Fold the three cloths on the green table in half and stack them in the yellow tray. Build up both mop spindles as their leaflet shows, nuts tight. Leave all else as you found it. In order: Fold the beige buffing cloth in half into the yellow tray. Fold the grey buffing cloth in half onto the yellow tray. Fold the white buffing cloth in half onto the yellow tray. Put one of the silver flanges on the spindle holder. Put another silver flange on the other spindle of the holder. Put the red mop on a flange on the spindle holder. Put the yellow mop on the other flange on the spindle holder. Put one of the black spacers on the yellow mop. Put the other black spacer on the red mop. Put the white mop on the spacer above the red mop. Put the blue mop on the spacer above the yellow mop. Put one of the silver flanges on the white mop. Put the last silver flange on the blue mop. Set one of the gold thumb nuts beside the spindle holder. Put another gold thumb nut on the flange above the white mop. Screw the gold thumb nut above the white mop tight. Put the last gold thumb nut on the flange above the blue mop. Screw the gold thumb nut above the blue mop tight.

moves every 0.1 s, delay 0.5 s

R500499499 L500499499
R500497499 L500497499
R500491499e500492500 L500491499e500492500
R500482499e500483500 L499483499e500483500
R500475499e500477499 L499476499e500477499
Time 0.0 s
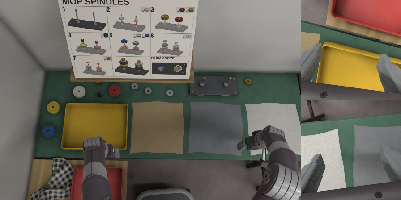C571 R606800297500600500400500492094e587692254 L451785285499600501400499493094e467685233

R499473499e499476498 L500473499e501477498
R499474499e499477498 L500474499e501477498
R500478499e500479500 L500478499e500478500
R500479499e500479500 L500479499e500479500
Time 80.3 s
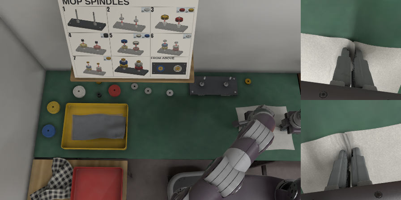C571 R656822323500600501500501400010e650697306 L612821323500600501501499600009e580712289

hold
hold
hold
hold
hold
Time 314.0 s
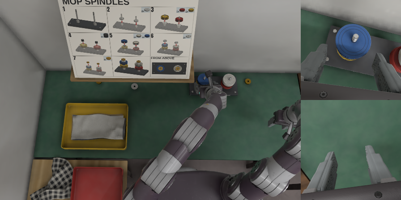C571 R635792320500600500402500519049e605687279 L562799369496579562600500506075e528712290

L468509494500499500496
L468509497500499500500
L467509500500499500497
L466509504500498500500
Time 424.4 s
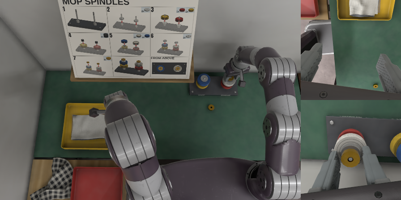C571 R590796377500600500405500469039e592685332 L474747311500600500519500598093e489634273

R500499499500460500500
R500499499500479500500
hold
hold
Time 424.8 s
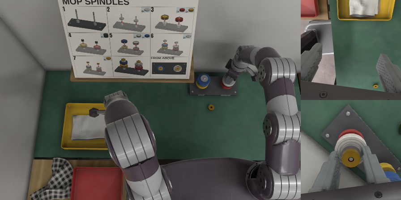C571 R590796377500600500460500409039e592685332 L474747311500600500519500598093e489634273

R500500499500501500461
hold
hold
hold
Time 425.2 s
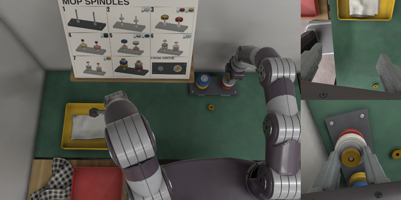C571 R590796377500600500496500400039e592685332 L474747311500600500519500598093e489634273

hold
hold
R500499499501512500500
R500499499501524500500
R500499499500529500500
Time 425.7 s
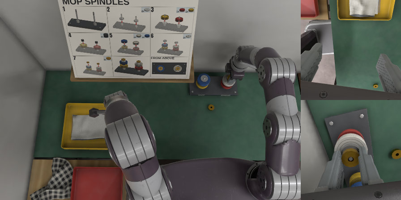C571 R590796377500600500495500400028e592685332 L474747311500600500519500598093e489634273

R500499499500530500500
R500499499501530500500
R500499499501530500500
R500499499500530500500
R500499499500530500500
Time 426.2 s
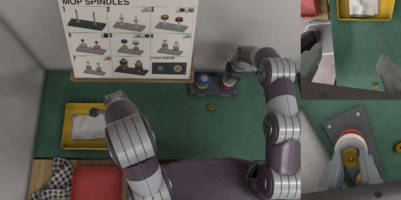C571 R590796377500600500474500404028e592685332 L474747311500600500519500598093e489634273

R500499499500530500500
R500499499500530500500
R500499499500530500500
R500499499501530500500
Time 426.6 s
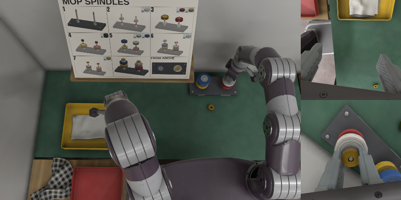C571 R590796377500600500431500428028e592685332 L474747311500600500519500598093e489634273

R500499499501529500500
R500499499500530500500
R500499499500530500500
R500499499500530500500
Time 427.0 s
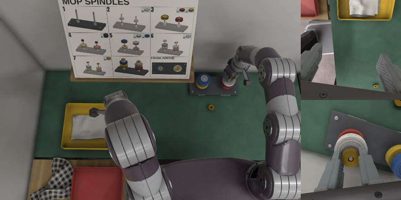C571 R590796377500600500407500464028e592685332 L474747311500600500519500598093e489634273

R500499499500530500500
R500499499500530500500
R500499499500530500500
R500499499500529499500
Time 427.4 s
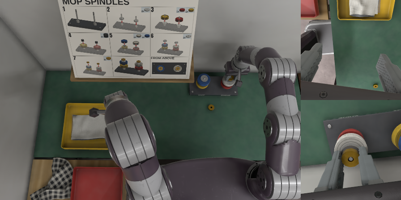C571 R590796377500600500400500507028e592685332 L474747311500600500519500598093e489634273

R500499499500529499500
R500499499500530500500
R500499499500530500500
R500499499500528500500
